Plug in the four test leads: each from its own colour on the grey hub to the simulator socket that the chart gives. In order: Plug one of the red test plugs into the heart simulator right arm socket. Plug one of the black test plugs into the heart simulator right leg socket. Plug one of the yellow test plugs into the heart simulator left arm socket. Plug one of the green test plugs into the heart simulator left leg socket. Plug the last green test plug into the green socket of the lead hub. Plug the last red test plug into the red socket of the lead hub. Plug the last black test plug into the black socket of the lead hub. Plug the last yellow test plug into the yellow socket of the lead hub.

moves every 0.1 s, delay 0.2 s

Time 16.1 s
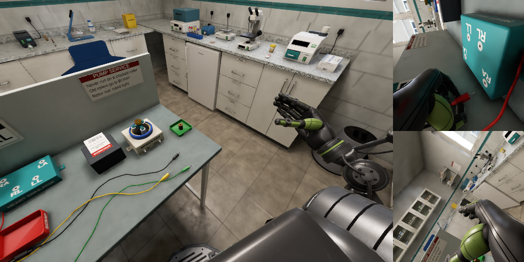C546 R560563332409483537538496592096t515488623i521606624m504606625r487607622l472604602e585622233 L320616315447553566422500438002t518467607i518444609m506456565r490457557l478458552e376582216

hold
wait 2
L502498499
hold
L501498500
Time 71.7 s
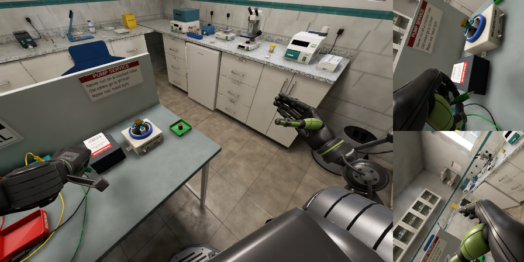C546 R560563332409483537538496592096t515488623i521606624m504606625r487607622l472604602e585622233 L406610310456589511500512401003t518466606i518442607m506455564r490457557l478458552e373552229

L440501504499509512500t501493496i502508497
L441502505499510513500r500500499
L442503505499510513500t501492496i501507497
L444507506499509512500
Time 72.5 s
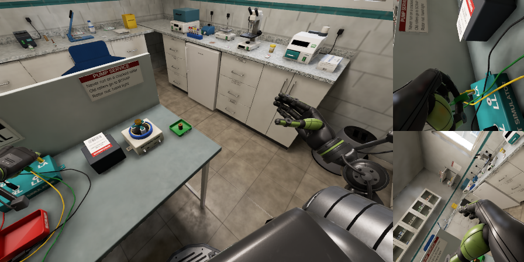C546 R560563332409483537538496592096t515488623i521606624m504606625r487607622l472604602e585622233 L357612314433570523471504404002t517466606i518442608m506455563r490457556l478458551e371553210

Lt501496498i501504499
Lt501497498i501503499m500500501r500500501
Ll500500501
Lt500497498m500501502r500501501
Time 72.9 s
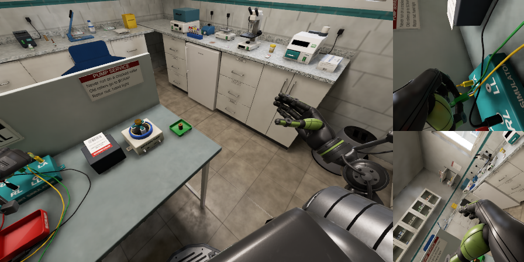C546 R560563332409483537538496592096t515488623i521606624m504606625r487607622l472604602e585622233 L347615316428564527464500407003t517466606i518442608m506455563r490457556l478458551e371554211

Li500504498
L501499501
L502499501
L502499501
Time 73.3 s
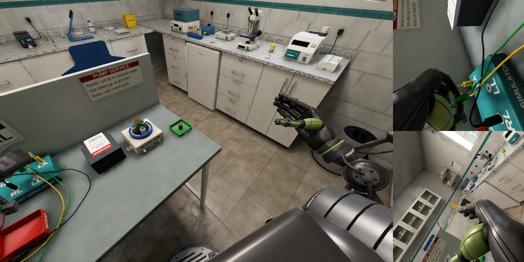C546 R560563332409483537538496592096t515488623i521606624m504606625r487607622l472604602e585622233 L347615316428564527465500406002t518466606i519442608m506456564r490458557l478459552e371554211

hold
hold
hold
L499508501
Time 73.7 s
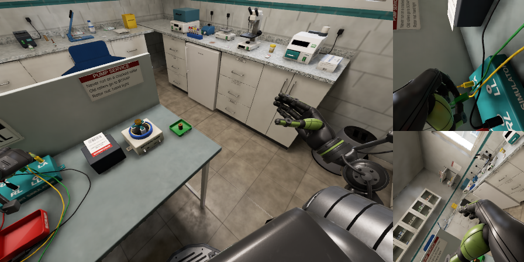C546 R560563332409483537538496592096t515488623i521606624m504606625r487607622l472604602e585622233 L348615317428564527465500406002t517466606i518442608m506456565r490458557l478459552e371554211

L497516501
L498517501
L500514500
L501510500
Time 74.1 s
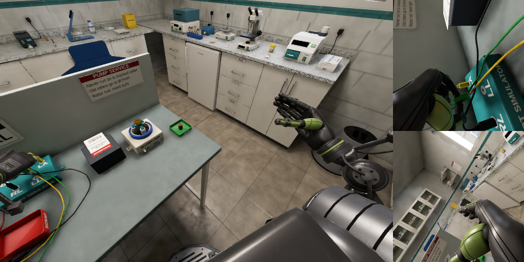C546 R560563332409483537538496592096t515488623i521606624m504606625r487607622l472604602e585622233 L347620317428564527465500406002t517466606i518442608m506456565r490458557l478459552e371556213

L500507500
L501504499
L502501498
L506498497
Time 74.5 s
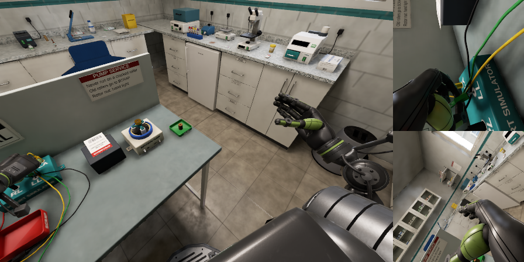C546 R560563332409483537538496592096t515488623i521606624m504606625r487607622l472604602e585622233 L347624317428564527465500406002t517466606i518442608m506456565r490458557l478459552e371559214

L509497497
L511497496t501496499i501505498r500500501l501500501
L510498496t501496498i501506497r499500500
L506500497t501497499i501505498e500504495
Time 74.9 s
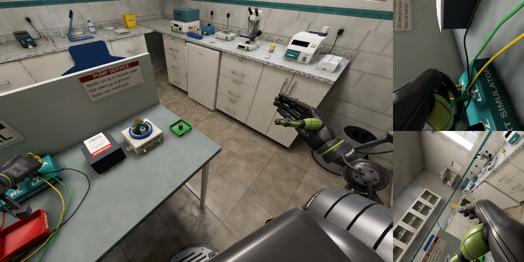C546 R560563332409483537538496592096t515488623i521606624m504606625r487607622l472604602e585622233 L349624316428564527465500406002t517466606i518442608m506456565r490458557l478459552e371559213

L502501499e500507497
Re499500501 L501502500
Lt501495498
Li501506498m500499499l500500499
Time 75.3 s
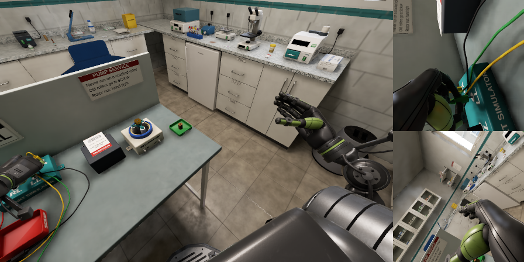C546 R560562332409483537538496592096t515488623i521606624m504606625r487607622l472604602e586621233 L351623315428564527465500406002t517466606i518442608m506456565r490458558l478459553e371560211

Lt501496498i501504498
Lt501495498i501505498
Lt501493497i501507496
L500501499t502489495i502510494
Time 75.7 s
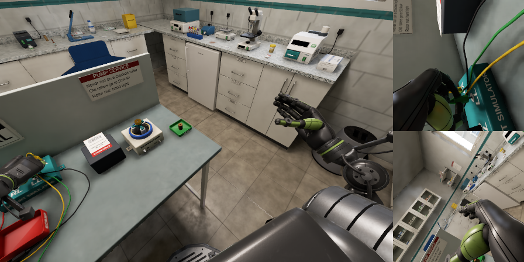C546 R560563332409483537538496592096t515488623i521606624m504606625r487607622l472604602e585622233 L351624315428564527465500406002t517466606i519443608m506455564r489458557l478459552e371560211

L500503499t502487494i502512494r500499499e501505498
L500504499t502486493i502513493m500500499e501509498
L499505499t503485492i503514492e501508498
L499506499e500505499
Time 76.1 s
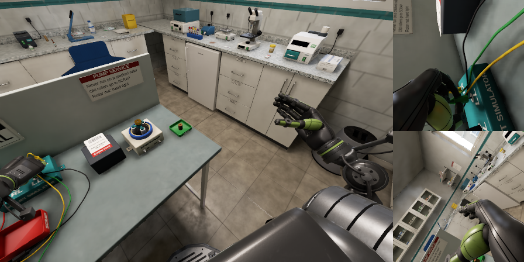C546 R560564332409483537539496592096t515488623i521606624m504606625r487607622l472604602e584622233 L352625315428564527465500407002t516466606i518443608m506455564r489457557l478459552e371562211

Le500503499
Ll500500499
hold
hold
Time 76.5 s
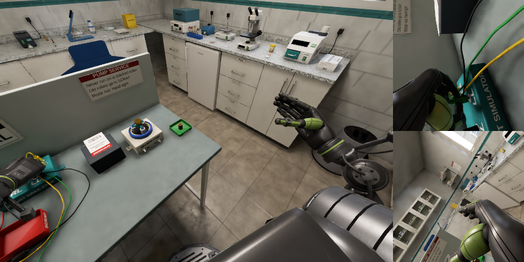C546 R560563332409483537538496592096t515488623i521606624m504606625r487607622l472604602e585622233 L351625315428564527465500407002t516466606i518443608m506455563r490457557l478459551e371563210

L500502500t503483490i504517489
L500503500t505475483i506523482l501500501
Lt505474482i506524481l501500500
hold
L500504500
Le501506499
L499506500
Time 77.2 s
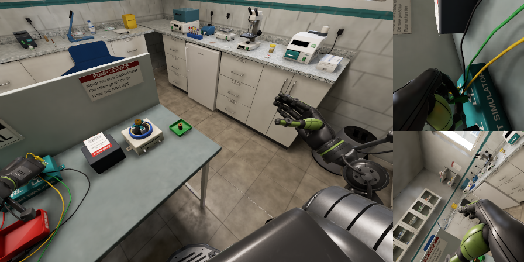C546 R560563332409483537538496592096t515488623i521606624m504606625r487607622l472604602e585622233 L351625315428564527465500406002t516465606i518443608m506455563r490457556l478459551e371564210

L499508499e501508499
L500510499e501510498
L500513498e502513497
L499515498e503515498
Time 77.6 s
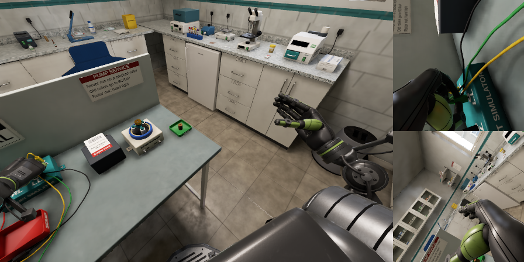C546 R560563332409483537538496592096t515488623i521606624m504606625r487607622l472604602e584622233 L351626315428564528465501406002t516465606i518442608m506455563r490457556l478459551e371566210

L499515498e503514498
hold
L499512497
L500509498498500499500
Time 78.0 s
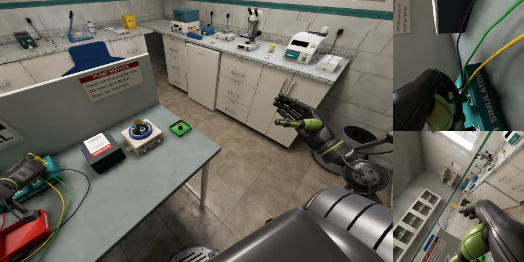C546 R560563332409483537539496592096t515488623i521606624m504606625r487607622l472604602e584622233 L351627315428563528464501407001t516465606i518442608m506455563r490457556l478459551e372570209

L500504499
L500501499
L501498500
L501497500t505474481i506526480r500500499
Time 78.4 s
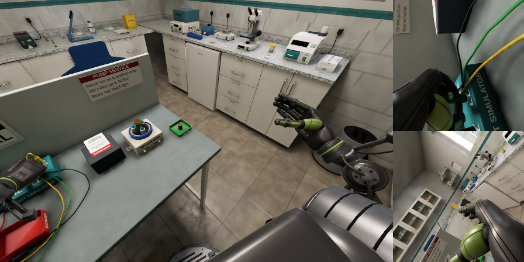C546 R560563332409483537538496592096t515488623i521606624m504606625r487607622l472604602e584622233 L351627315428564528464501407001t516465606i518442608m506455563r490457556l478459551e372570209

hold
Lt504477484i505523483m500500499l500499500
Lt504481488i504520487r500499499l500499499
Lt503483490i503518489m500499499
Lt502488494i502511493m500500502r500500501l500501501
Lt501499499i500499497m500501506r500501503l501503504
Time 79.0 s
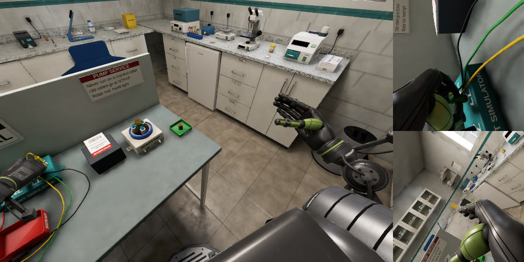C546 R560563332409483537538496592096t515488623i521606624m504606625r487607622l472604602e585622233 L351627315428564527464500407001t517465607i519443609m506455562r490457556l478458550e373570208

Lt500507501i498491499m500501508r500502506l501503509
Lt501509501i499490499m500500506
Lt501509501i499491500m500499504r500501503
Lt500504499i499497500m500501505r500500502
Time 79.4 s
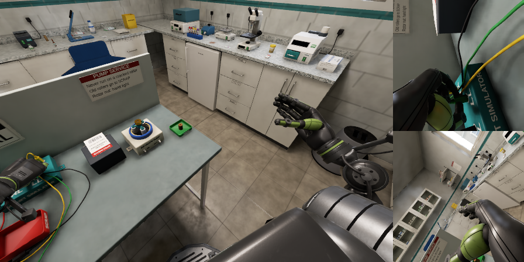C546 R560563332409483537538496592096t515488623i521606624m504606625r487607622l472604602e585622233 L351627315428564527465500407004t517467607i518440607m506456567r490458559l478461554e373570208

Lt500500499r500500502
Li500501500r500500502
Lr500500502
Lr500500502
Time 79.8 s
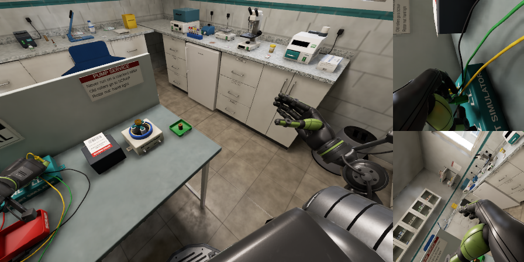C546 R560563332409483537538496592096t515488623i521606624m504606625r487607622l472604602e585622233 L351626315428564527464500407015t517474607i517432607m506456574r490459563l478461559e373570208

hold
L501498499r500501501
L504494498r500501501
L509487497
L514479494500498500500
L517472491500496500500
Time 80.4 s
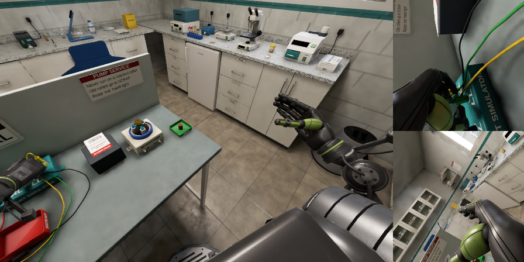C546 R560563332409483537538496592096t515488623i521606624m504606625r487607622l472604602e585622233 L352626314428564527464500407014t518473606i517432607m506457574r490459565l478461559e372569208

L518464490500493499500
L517457488500489498500t499507500i499494500
L514455487499483497500t498515506i498483509
L510458486499479496500t498517514i498482516
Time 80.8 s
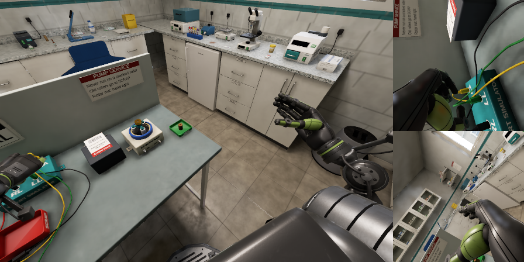C546 R560563332409483537538496592096t515488623i521606624m504606625r487607622l472604602e585622233 L359614311427565523470500405014t518473606i517432607m506457574r490460566l478461559e372565205

L508465486499478496500t498515515i499488513
L506471487499478496500i500494506
L505478490500482497500i500498502
L504485493500487498500t500501501
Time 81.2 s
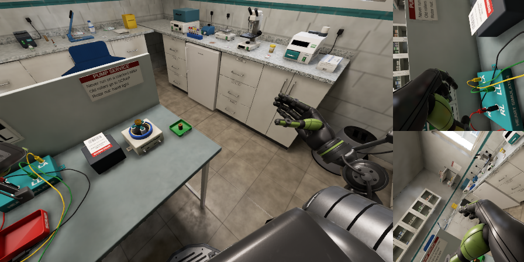C546 R560563332409483537538496592096t515488623i521606624m504606625r487607622l472604602e584622233 L363597304427569502498501400042t515492620i515413622m506457574r490460566l478461559e371562208

L502493496499493499500
L500497499
Lt500501500
hold
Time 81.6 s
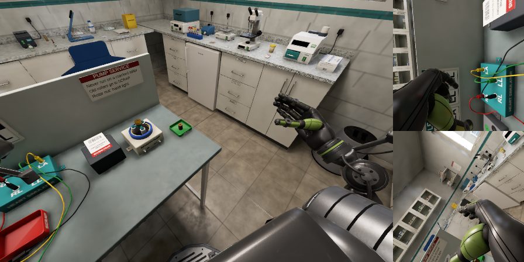C546 R560563332409483537539496592096t515488623i521606624m504606625r487607622l472604602e584622233 L365590300431571488518500402046t515495623i515411624m506457574r490460566l478461559e371560213

hold
hold
B500502502
B499508508
B498518517
